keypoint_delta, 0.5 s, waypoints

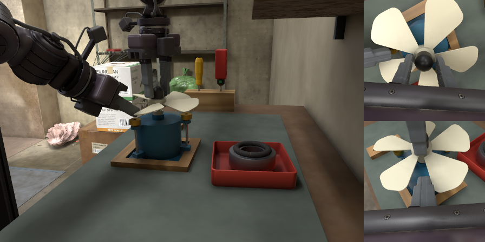R -107 147 580, 54 57 61, 75 0 -66, 0. L -58 118 637, 0 100 0, 69 0 73, 38. Base. Camera 1131, -1 29 96, 100 3 0

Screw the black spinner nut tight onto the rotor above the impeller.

R500500500497500502503500496 L500500500440500512559500487 B499500500
